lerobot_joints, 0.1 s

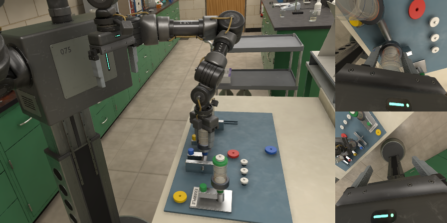R joints 135 8 -86 124 -69 42 -144, 315 -33 494, 0 0 -100, 0 -100 0, 110. L joints 90 41 -123 126 -62 -19 67, 377 282 117, 0 0 -100, 98 -22 0, 59. Torso joints 845. Camera 873 -484 738, -59 67 -46, 78 62 -9
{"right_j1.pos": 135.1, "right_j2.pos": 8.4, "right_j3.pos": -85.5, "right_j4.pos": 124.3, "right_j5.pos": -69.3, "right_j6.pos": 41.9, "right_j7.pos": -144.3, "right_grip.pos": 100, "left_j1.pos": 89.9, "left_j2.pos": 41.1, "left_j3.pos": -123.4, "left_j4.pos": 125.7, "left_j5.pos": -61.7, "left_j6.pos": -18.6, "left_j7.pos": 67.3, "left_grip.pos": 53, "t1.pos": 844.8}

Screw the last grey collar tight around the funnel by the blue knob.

{"right_j1.pos": 135.0, "right_j2.pos": 8.3, "right_j3.pos": -85.6, "right_j4.pos": 124.1, "right_j5.pos": -69.3, "right_j6.pos": 41.9, "right_j7.pos": -144.4, "right_grip.pos": 100, "left_j1.pos": 89.9, "left_j2.pos": 40.9, "left_j3.pos": -124.1, "left_j4.pos": 125.4, "left_j5.pos": -61.1, "left_j6.pos": -18.7, "left_j7.pos": 37.5, "left_grip.pos": 48, "t1.pos": 844.9}
